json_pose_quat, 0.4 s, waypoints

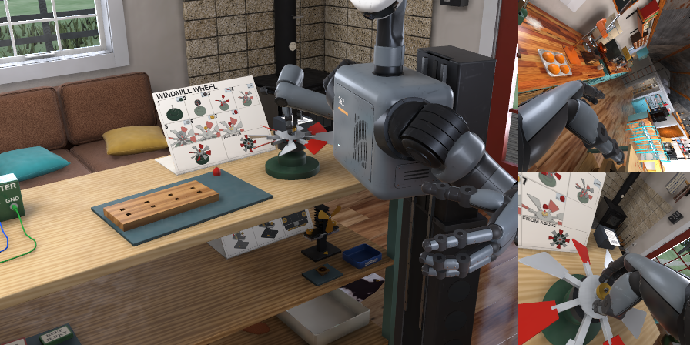R 74 -668 155, 0 1 -100, -41 -91 -1, 37, tips 17 21 124, 26 74 125, 6 74 125, -13 41 60. L 236 529 409, 89 -45 -1, -42 -84 34, 96, tips 17 13 122, 29 -106 124, 6 -107 125, -18 -107 121. Base. Camera 623 1163 772, -21 -90 -38, -97 24 -3
{"right": {"position": [0.074, -0.668, 0.155], "rotation": [0.006, -0.978, 0.209, 0.003], "gripper": 0.037, "thumb": [0.017, 0.021, 0.124], "index": [0.026, 0.074, 0.125], "middle": [0.006, 0.074, 0.125], "ring": [-0.013, 0.041, 0.060]}, "left": {"position": [0.236, 0.529, 0.409], "rotation": [0.279, 0.709, -0.043, 0.647], "gripper": 0.096, "thumb": [0.017, 0.013, 0.122], "index": [0.029, -0.106, 0.124], "middle": [0.006, -0.107, 0.125], "ring": [-0.018, -0.107, 0.121]}, "base": [0.000, 0.000, 0.000]}

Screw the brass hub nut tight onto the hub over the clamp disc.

{"right": {"position": [0.071, -0.667, 0.157], "rotation": [0.003, -0.976, -0.218, -0.001], "thumb": [0.017, 0.020, 0.124], "index": [0.026, 0.075, 0.125], "ring": [-0.013, 0.041, 0.066]}, "left": {"position": [0.235, 0.530, 0.408], "rotation": [0.279, 0.708, -0.043, 0.647]}}
